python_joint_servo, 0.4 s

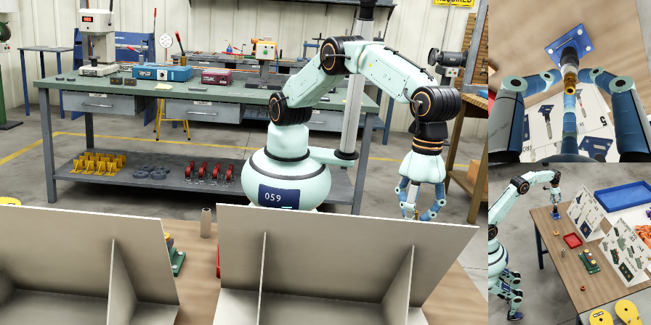R joints -35 44 56 -4 74 -2, 518 366 162, 0 1 -100, 79 61 0, 26, tips 0 -21 146, 18 10 147, -18 10 146. Torso joints 271. Base. Camera 1483 193 561, -93 -21 -32, -24 97 6
arm.servo_j([-0.612, 0.765, 0.973, -0.076, 1.284, -0.027])
arm.gripper.move(0.026)
arm.move_thumb(0.000, -0.021, 0.146)
arm.move_index(0.018, 0.010, 0.147)
arm.move_middle(-0.018, 0.010, 0.146)
torso.move(0.271)
base.move(0.000, 0.000, 0.000)

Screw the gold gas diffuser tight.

arm.servo_j([-0.612, 0.770, 0.966, -0.077, 1.292, -0.111])
arm.gripper.move(0.021)
arm.move_thumb(0.000, -0.017, 0.146)
arm.move_index(0.014, 0.008, 0.147)
arm.move_middle(-0.014, 0.008, 0.146)
